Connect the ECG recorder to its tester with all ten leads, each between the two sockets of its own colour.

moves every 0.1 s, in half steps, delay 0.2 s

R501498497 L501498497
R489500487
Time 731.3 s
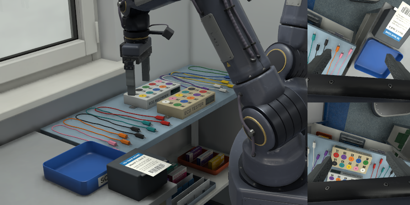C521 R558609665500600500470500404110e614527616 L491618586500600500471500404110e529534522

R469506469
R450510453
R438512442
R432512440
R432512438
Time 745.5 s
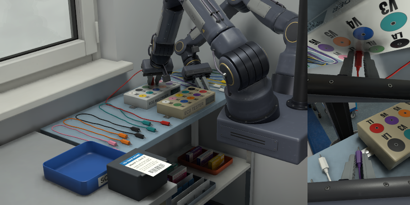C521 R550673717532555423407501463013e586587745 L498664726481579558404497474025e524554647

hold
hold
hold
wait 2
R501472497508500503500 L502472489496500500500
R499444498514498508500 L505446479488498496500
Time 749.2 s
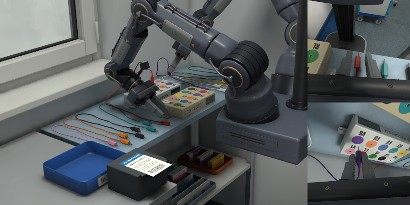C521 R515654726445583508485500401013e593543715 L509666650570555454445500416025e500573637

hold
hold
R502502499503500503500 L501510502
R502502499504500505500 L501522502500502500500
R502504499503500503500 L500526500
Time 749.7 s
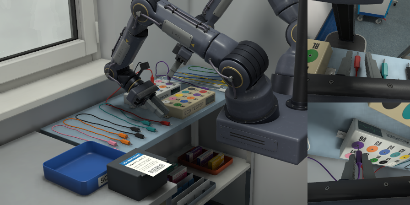C521 R514657727445583509484500401013e590543713 L509666650569556454445500416025e500573637

R502506499 L502524499
R502510499 L502520499
R502510499 L502516499
R502514499
R504520499499500498500 L502502499501500502475
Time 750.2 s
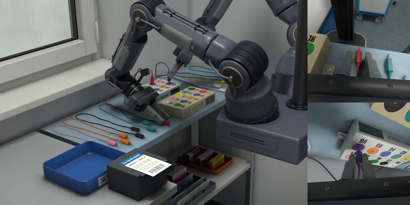C521 R514658727444582510485502401013e587543709 L509672650569556454444500417025e499577639

R504524499500500496500
R506528498
R506528498
R506526498498500494500
L500498500
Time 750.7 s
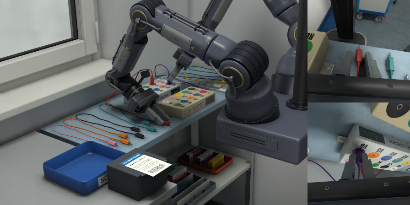C521 R514661727443581510485502401013e582545707 L509673650569556454444500417015e499578640

R506522500500500494512
R506512498500500496500
R504504499499500498500
R504502499
hold
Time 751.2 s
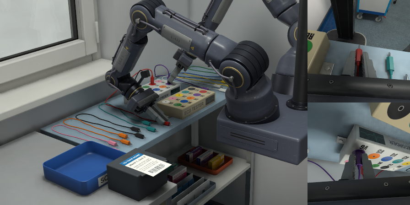C521 R514662727443581510485502401013e582545708 L509673650569556454444500417013e499578639

hold
hold
hold
hold
R508474499502502495500 L502468499504500505500
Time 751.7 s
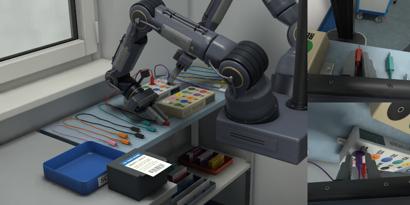C521 R515662727443582510485501401026e583545708 L509673650569556454444500417013e499578639

R516450496505504490500 L504436500509502512500
R522444496506508481500 L508422505516504520500
R523452498506510470500e549488528 L510426509520508525500
R522460500504514466500e530496523 L513434517523512526500
R523466500504514464500 L517444523524516525500
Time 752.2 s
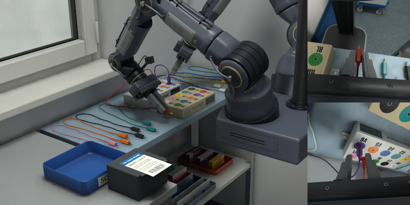C521 R518652726456589516480508402026e594540711 L510658651559570459442501419013e506559633

R525472499500516466500 L525452531526518522500
R529478498498518467500 L527460537525520521500
R532486501494518468500 L530468540526522518500
R531490503492518469500 L531472542525524516500
R533494502489520470500 L533476547526524513500
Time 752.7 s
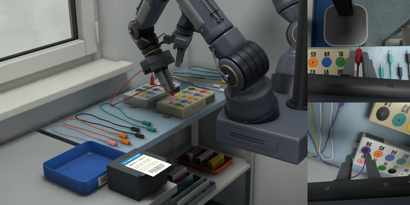C521 R525645726488597519469515406026e594540712 L516646660536588469428506431013e519542625

R533496502487520471500 L536480549526524512500
R534498504486522473500 L536482550525526510500
R533502502486522475500 L537484552527526509500
R535504502483522477500 L537486552529528508500
R535506502481522477500 L536490550529528508500
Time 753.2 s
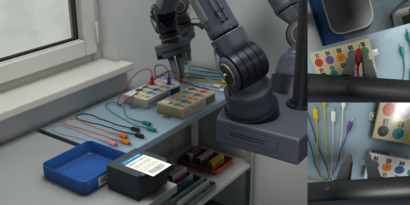C521 R533644727514599508456513411026e590543714 L524641672522596483414511450013e526537622

R532506505481522477500 L537492552526526507500
R530508506479522478500 L536494549526526505500
R529512504478522481500 L535496547527526505500
R529514502478522481500 L534498545530526506500
R527514503478522481500 L533502541530526506500
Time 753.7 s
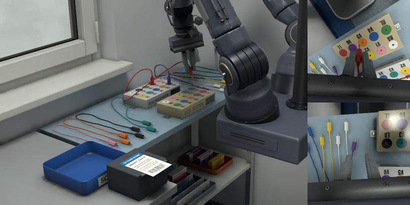C521 R542647729535592482439508421026e586552722 L535639688513599507403514479013e530535621

R525518503477520483500 L529504538530524506500
R522522502474520482500 L528510534530522506500
R517524500474518482500 L524516529533520507500
R513528501474516482500 L519522523535516508500
R511532500472516483500 L516528515535510508500
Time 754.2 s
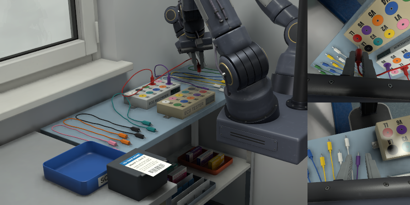C521 R547651730544579457427503431026e583561728 L542641698511595529401511503013e530535621

R508538499473512480500 L514538508533504509500
R506542500476506481500 L511542502531498509500
R504544499483504489500 L506544498519498506500
R502538499492502495500 L502542499
R499524498 L499528498
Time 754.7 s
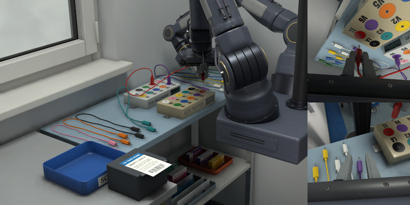C521 R550663730550557435420500440026e576584737 L545652701506583555401500510013e538535630

hold
L503500497501500502500
hold
R501498497
R501500497
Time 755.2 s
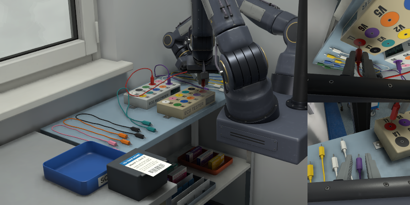C521 R549666730550556434420500440026e575588737 L545656701506583556401500510013e539537634

R501508497 L500502500502500499500
R502518499501498502500 L501506502
R502524499 L501510502502498499500
R502524499500500500500 L500510500
R502520499 L501510497500500500500
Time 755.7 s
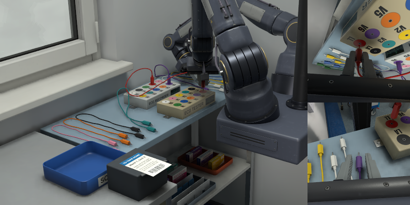C521 R549669730550556434421500439026e575589737 L545657701506582556401500510013e539537635

R502514499 L501510497
L500516496
R501502497500500500475 L500518496497500499500
L500520496496500500500
L502524495
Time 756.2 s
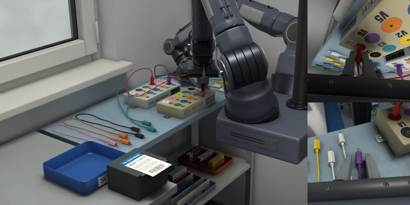C521 R550673731550556434421500439026e574593738 L545661701506582557400500510013e539539639

L502522495496500501500
L502524495
hold
L502522495494500500512
L500512496496500500500
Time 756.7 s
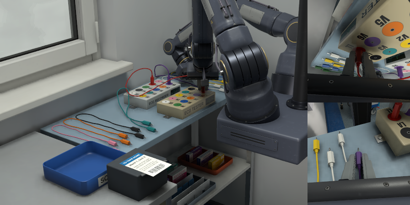C521 R550673730550556434421500439013e574593738 L545662701505582557400500510013e540541641

L501506497497500499500
L501504497
L502502499
hold
hold
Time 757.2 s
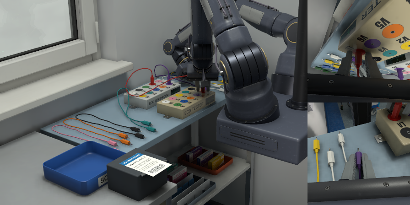C521 R550673730550556434421500439013e574593738 L545663701506582557400500510025e539541641

hold
hold
R502468499505500502500 L500474489495502498500
R501438497509500507500 L499448481490502495500
R500420494517500517500 L495438474480500493500
R498420490522498524500 L487446471470498490500
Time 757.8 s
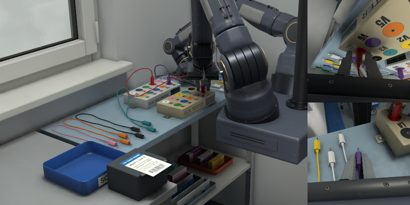C521 R550669731550558435421500439013e576585737 L545659700507584554401502510025e536537633

R498426488521496528500 L477454468467492491500
R496436484520496529500 L473462463467486491500
R495446481516496532500 L470472460469482492500
R493452475513492534500e559434480 L462480457469478492500e487502477
R492462473510490533500 L458488456472476494500
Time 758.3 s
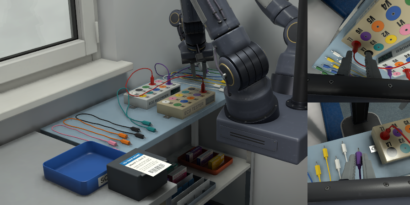C521 R549650728534579449423492437013e590557730 L540646692511594531401512501025e526535618

R491468471508488533500 L453494454473474495500
R490472467506488534500 L450496453473474497500
R489476466506486534500 L449498451475472497500
R489480466504484533500 L447502450474472495500
R487482464503482531500 L447504450474474495500
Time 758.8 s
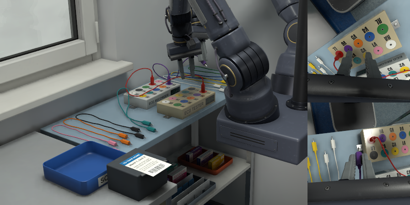C521 R546641720511590459435475428013e604544725 L527644680512599508404514474025e524536614

R487486464503480531500 L446506452476474494500
R488488464503480531500 L445508450476472494500
R488492464503480531500 L447510450474474493500
R488494464505480530500 L448512453474474493500
R490496463506478528500 L449514455475474490500
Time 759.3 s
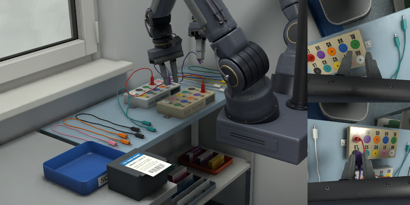C521 R543637711491592462459462417013e613540722 L512646666518598489415510448025e520539615

R491498465508480527500 L452516458476476488500
R491504465511482528500 L457520461475478486500
R492508467515482529500 L461524465475480484500
R496514472520486529500 L468530472474482482500
R497518475523492528500 L474536478475484479500
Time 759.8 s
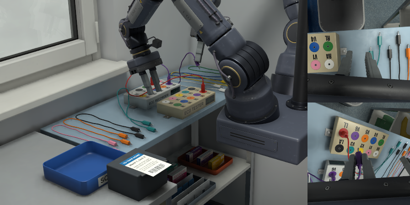C521 R540637702475591466483461409013e618538720 L500650656532591474429505430025e512546620

R500522478526498524500 L483542483477488479500
R501524480527500522500 L489546489479492478500
R501520487524504519500 L495540493485496484500
R502518489520506514500 L499530496
R505516490517506511500 L502522499497500499500
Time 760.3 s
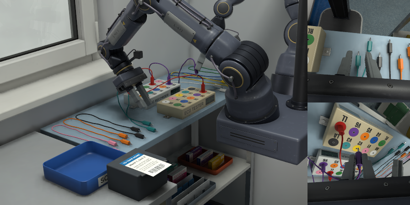C521 R539643696455588485497482402013e616532711 L493661651554574459440500420025e500567631

R505520490514506510500 L502518499
R503528490516508509500 L502510499
R500534496516510509500
R500538500513506506500
R503542501
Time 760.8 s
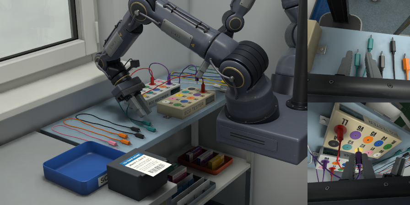C521 R539650693446584501492496400013e600529687 L493666651555572458440500420025e499570632

R503526501501500502500
hold
hold
hold
R502502499 L502510499
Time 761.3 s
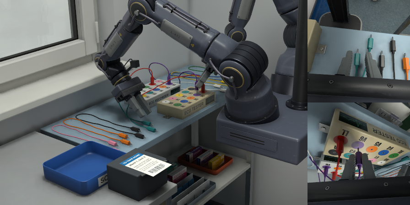C521 R539657693444583505490500400013e591532684 L493666651555572458440500420025e499570632

R503506501 L501522502502498499500
R503508501 L501526502
R502510499 L501524502
R502512499 L503520501500500500500
R502512499 L502514499
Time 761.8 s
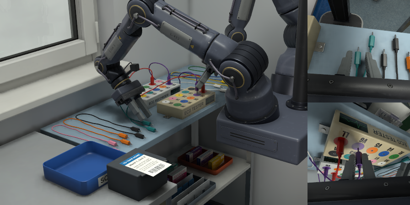C521 R539658694444583505490500400013e588534684 L493671651556572459440501420025e497573633

R504512499499500498500 L502508499
R504514499499500496500 L502502499500500500475
R506518498500500496500
R506522498500500496500
R506524498
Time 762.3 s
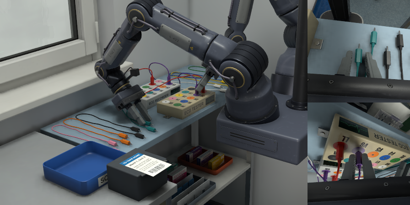C521 R539661694444583505490500401013e585536683 L493673651556572459440501420025e497575634

R506520498498500494500
R506522498
R506520498500500494512
R504512499500500496500
R504504499499500498500
